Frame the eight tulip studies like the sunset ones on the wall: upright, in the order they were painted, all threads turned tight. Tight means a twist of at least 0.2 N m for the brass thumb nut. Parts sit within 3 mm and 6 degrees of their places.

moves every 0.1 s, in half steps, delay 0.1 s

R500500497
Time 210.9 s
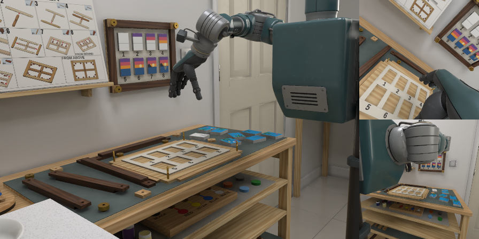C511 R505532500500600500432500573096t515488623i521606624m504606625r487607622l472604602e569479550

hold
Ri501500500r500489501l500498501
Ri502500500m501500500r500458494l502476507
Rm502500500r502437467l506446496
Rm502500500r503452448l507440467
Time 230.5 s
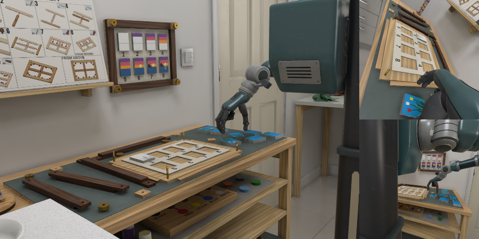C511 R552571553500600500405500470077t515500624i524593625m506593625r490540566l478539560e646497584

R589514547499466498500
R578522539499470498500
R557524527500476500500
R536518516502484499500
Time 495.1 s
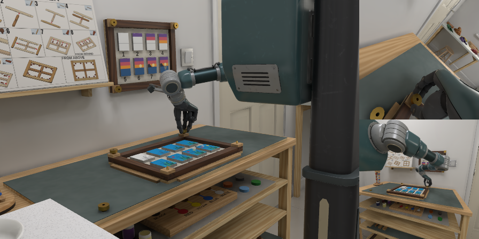C511 R503574570499600500554500584018t515529624i524562625m506563625r490543556l478542551e571512551

R500498497500468500500t500502500i500499500m500499500e525486507
R502498499500442500500t500499500i500501500m500501500
R502500499500418500500t499499500i500501500m500502500
R502500496500406500500t499498500i500502500m500502500e581474506
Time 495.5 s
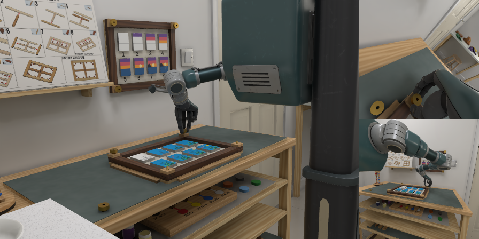C511 R503574570500600500534501594020t515528624i524563625m506563625r490543556l478542551e576510552

R500498497501402502500t499498500i500502500m500503500
R500498497501402502500i500502500
R500498497500404500500t500499500i500502500m500502500r500499501l500499501
R500498497500406500500i500502500r500499502l500500503e560472494
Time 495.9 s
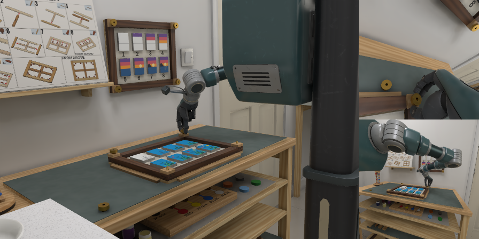C511 R503574570500600499466501594026t515525624i524566625m506566625r490543556l478542551e592505552

R499498498501408502500m500501500r500497503
R499498498500416503500r500499505l500500503e528470497
R500498500500428503500m500501500l501497504
R500496500501436502500r500500503
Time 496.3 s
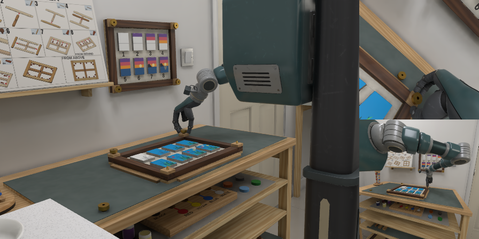C511 R503575569501600499416501554027t515525624i524568625m506568625r490540559l478542554e602499551

R502498499500438500500r500500502l500500502
R500496500500438500500r500500502l500500502
R499498498500438500500r500500502
R498498497500432500500r500500502e478536501
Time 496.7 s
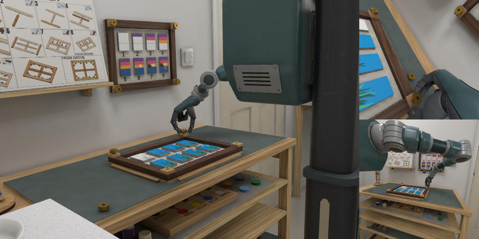C511 R503575570501600499401501512028t515525624i524568625m506568625r490540563l478540558e602497552

R499500496500424500500r500500502l501500501
R501500494501414502500
R499498496501408502500
R498498497500404500500
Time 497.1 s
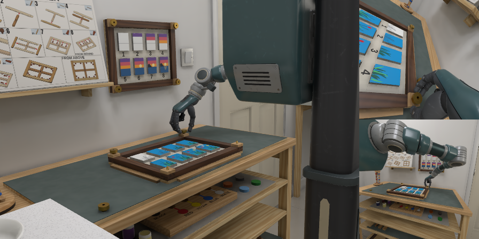C511 R503575570501600500409501459028t515525624i524568626m506568625r490540566l479539559e595504552

R498498497500402500500
R499498496500402500500e394506498
R500498497502404499500
R500498497502408499500e395492488
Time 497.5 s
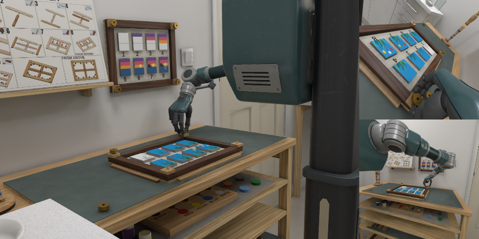C511 R503575570500600499456500410028t515525624i524568625m506568625r490540566l479539559e577508553

R500498497502418499500
R500496500503440498500
R502498499503470498500
hold
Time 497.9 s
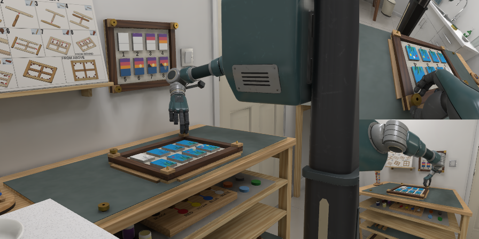C511 R503574570500600500511500401028t515525624i524568625m506568625r490540566l479539559e560506550

hold
hold
Rt500505500i500494500m500496500
hold
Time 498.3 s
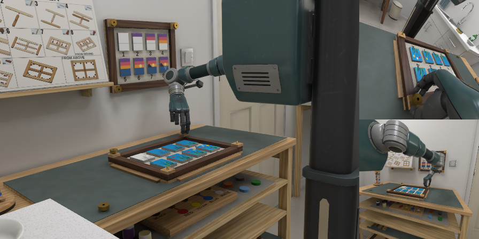C511 R503574571500600500515500401028t515525624i524568625m506568625r490540566l479539559e559506550

Ri500494500m500496500
Ri499499499m500498500
Rt501505498i499496498m500498499
Rt501512497i499493498m500496498r500500497l500500497
Rt502517495i498490498m500493497
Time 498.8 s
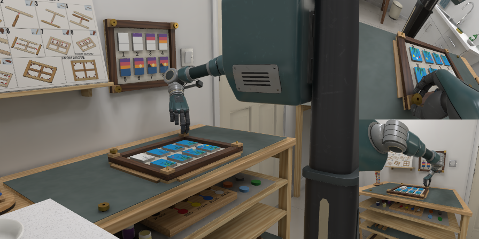C511 R503574570501600500515500401019t515530624i524564625m506565625r490540566l479539559e559506550

Rt501515495r500500497l501500497
R500498497500518500500t501515495i498490497m500492497r500500497l501501498
R500498497500556500500l501501498e545500511
R502496496501586502500r500500497l500500498
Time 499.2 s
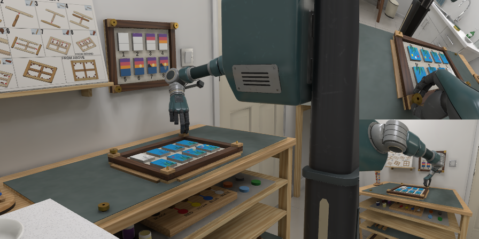C511 R503575570501600500505500400018t515531624i524563626m506564625r490540561l479540555e560506550

R500496497501598502500l500500498
R500496497500600503500r500501497l500500498
R500496497498600501500e603488502
R500496497500600500500t503515496l500501498
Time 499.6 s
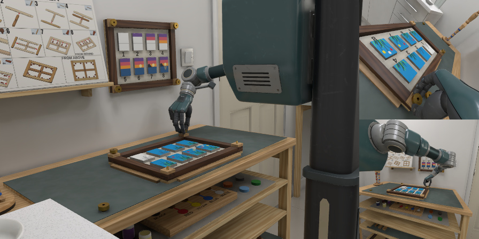C511 R503575570501600500440501420018t514531624i524563626m506564625r490541558l479540553e580507553

R500496500501600502500r499501498
R500496500501594502500
R500496497500582503500e546468496
R502498499501570502500r500502499l500501499
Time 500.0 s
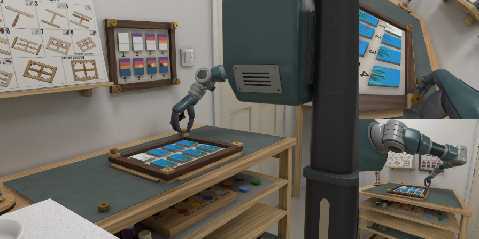C511 R503575570501600499403501476018t515531624i524563626m506564625r490542556l478541551e597503552

R502498499501564502500
R500498497500562500500
R500496497500560500500e503484500
R500498497500560500500
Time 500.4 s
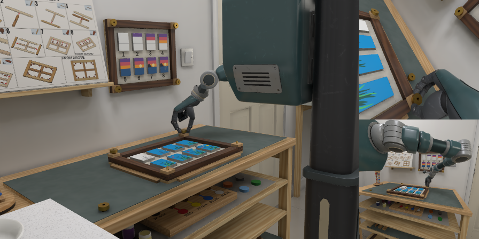C511 R503575570500600499402501522018t515531624i524563626m506564625r490543555l478542550e602497552

R500498497500566500500
R500496497500574500500
R500498500500580500500
R500498500500590500500e456518507
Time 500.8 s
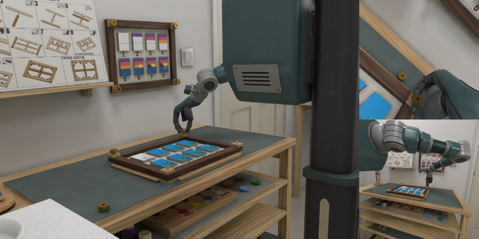C511 R503574570500600499424501565018t515531624i524563626m506564625r490543555l478542550e601498552

R499496498500598500500
R499498498502600499500
R502498499502600499500e419518504
R502496499500600500500
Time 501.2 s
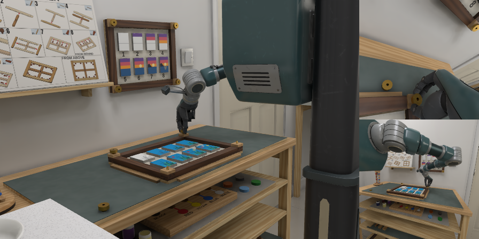C511 R503575570499600499483501598018t515530624i524563626m506563625r490543555l478542550e590502553

R502496499500596500500
R500498497499584498500t502517495m499494498e428518493
R500498497500564497500
R502496496502534499500
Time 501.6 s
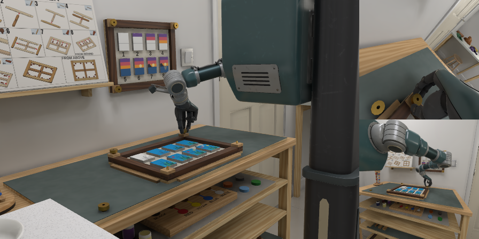C511 R502574570499600500545501589018t514530624i524562625m506563625r490543555l478542550e574506553

hold
hold
R503498498499486498500t502514496i499493498m500495498
R502498499499468498500t501506498i500497499m500498499
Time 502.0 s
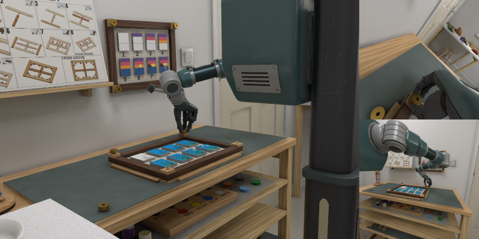C511 R503574570499600500553500585018t515530624i524562626m505563625r490543555l478542550e570507552

R502496499500440500500t499500500i500501500m500501500
R502498499500416500500t499499500m500502500
R502498496500404500500t499499500i500502500m500502500e581476506
R500498497501402502500t499499500i500502500m500503500
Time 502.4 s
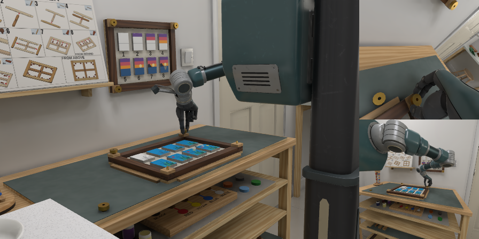C511 R503574570500600499510501600022t515527625i524564626m505564625r490543555l478542550e579505553

R500498497501402502500t499497500i500503500m500503500
R499500496500400500500m500502500e574480493
R499498496500400500500i500503499r500499501l500500501
R499498496501402502500i500502500r500498504l500498504e550470493
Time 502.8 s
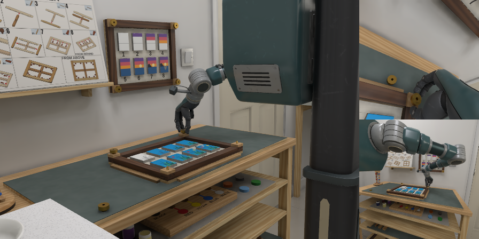C511 R503575570501600499444502583028t514525625i524567626m505567625r490543555l478542550e595500553

R500498497501416502500t501500500l501498506
R500496497501430502500m501501500r500499506l501499503
R500498497500436503500l501498503e503480500
R500498497500440503500r500500504l501499503
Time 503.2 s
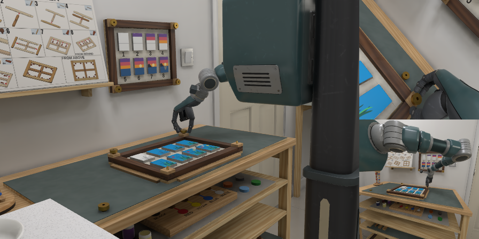C511 R503575570501600499408501539029t515524625i524569626m506568625r490541561l478540555e601496552

R500496500501442502500r500500502l501499503
R499498498502444499500r500500502l500500502
R498498497500438500500e487544499
R499500496500426500500r500499501e483558497
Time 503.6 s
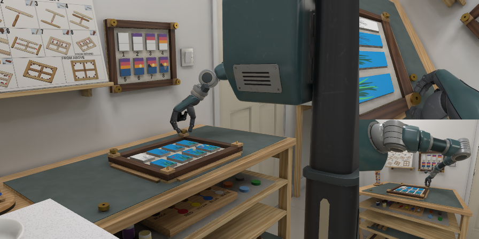C511 R503574570501600500400501498029t515524625i524569626m506568625r490541565l479539559e600494552

R502500496500418500500r500499501
R499498496501410502500
R498498494501404502500
R499500496500402500500
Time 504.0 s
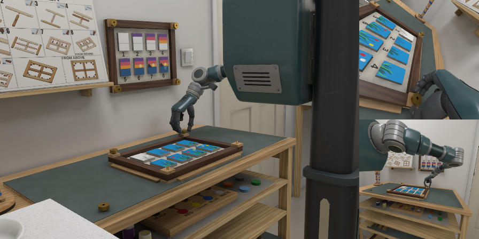C511 R503574570501600500419500442029t515524625i524569626m506568625r490540566l478539559e593504553

R500498497500402500500
R500498497502404499500e392502494
R500498497502406499500
R500498497503416498500e403488486
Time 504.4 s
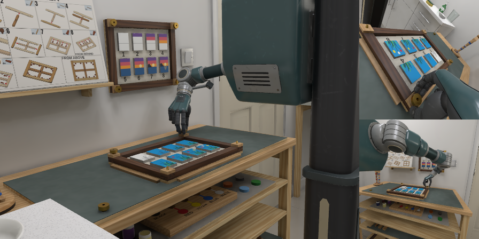C511 R503574570500600500475499403029t515524625i524569626m506568625r490540566l478539559e573507552

R502498499503432498500
R503496500503460498500
hold
hold
